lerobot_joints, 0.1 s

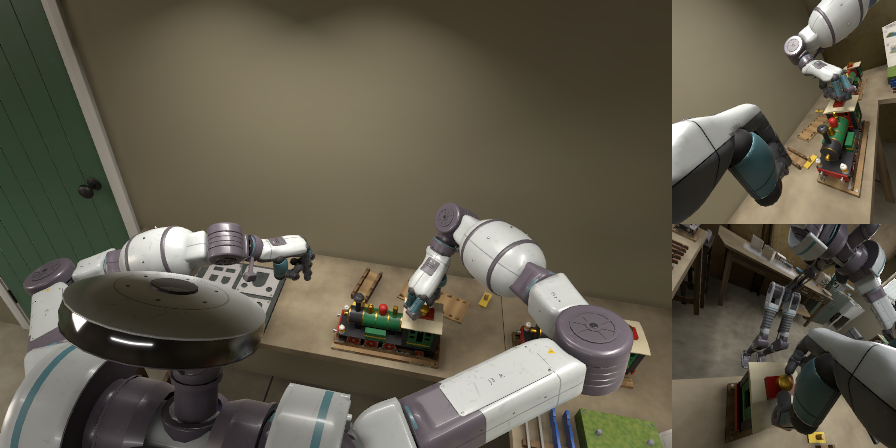R joints 133 60 -113 96 131 -95 -114, 606 -350 162, 0 1 -100, -83 56 0, 17, tips 24 32 133, 26 84 135, 9 55 93. L joints 92 46 -62 132 53 -59 41, 606 -33 223, 16 -30 -94, -68 66 -33, 0, tips 30 -55 100, 26 -59 153, 8 -54 93. Torso joints 443. Base. Camera -212 -284 1115, 75 15 -64, 21 -98 1
{"right_j1.pos": 132.5, "right_j2.pos": 60.3, "right_j3.pos": -112.6, "right_j4.pos": 96.1, "right_j5.pos": 131.2, "right_j6.pos": -95.0, "right_j7.pos": -113.7, "right_grip.pos": 14, "right_thumb_x.pos": 23.6, "right_thumb_y.pos": 31.9, "right_thumb_z.pos": 133.1, "right_index_x.pos": 25.6, "right_index_y.pos": 84.4, "right_index_z.pos": 135.1, "right_middle_x.pos": 8.9, "right_middle_y.pos": 54.7, "right_middle_z.pos": 92.5, "left_j1.pos": 91.9, "left_j2.pos": 46.1, "left_j3.pos": -62.5, "left_j4.pos": 131.6, "left_j5.pos": 53.4, "left_j6.pos": -59.0, "left_j7.pos": 41.0, "left_grip.pos": 0, "left_thumb_x.pos": 29.5, "left_thumb_y.pos": -54.8, "left_thumb_z.pos": 99.8, "left_index_x.pos": 25.9, "left_index_y.pos": -59.3, "left_index_z.pos": 153.5, "left_middle_x.pos": 8.3, "left_middle_y.pos": -54.2, "left_middle_z.pos": 92.9, "t1.pos": 443.0, "forward.pos": 0.0, "left.pos": 0.0, "turn_left.pos": 0.0}

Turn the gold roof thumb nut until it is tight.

{"right_j1.pos": 133.5, "right_j2.pos": 54.9, "right_j3.pos": -114.2, "right_j4.pos": 96.9, "right_j5.pos": 124.4, "right_j6.pos": -105.8, "right_j7.pos": -133.9, "right_grip.pos": 15, "right_thumb_x.pos": 23.6, "right_thumb_y.pos": 31.8, "right_thumb_z.pos": 133.1, "right_index_x.pos": 25.6, "right_index_y.pos": 84.5, "right_index_z.pos": 135.1, "right_middle_x.pos": 8.9, "right_middle_y.pos": 54.5, "right_middle_z.pos": 92.2, "left_j1.pos": 92.0, "left_j2.pos": 46.1, "left_j3.pos": -62.4, "left_j4.pos": 131.6, "left_j5.pos": 53.5, "left_j6.pos": -59.0, "left_j7.pos": 41.0, "left_grip.pos": 0, "left_thumb_x.pos": 29.7, "left_thumb_y.pos": -55.3, "left_thumb_z.pos": 99.3, "left_index_x.pos": 25.8, "left_index_y.pos": -58.9, "left_index_z.pos": 153.7, "left_middle_x.pos": 8.3, "left_middle_y.pos": -54.2, "left_middle_z.pos": 92.8, "t1.pos": 442.2, "forward.pos": 0.0, "left.pos": -0.1, "turn_left.pos": 0.0}
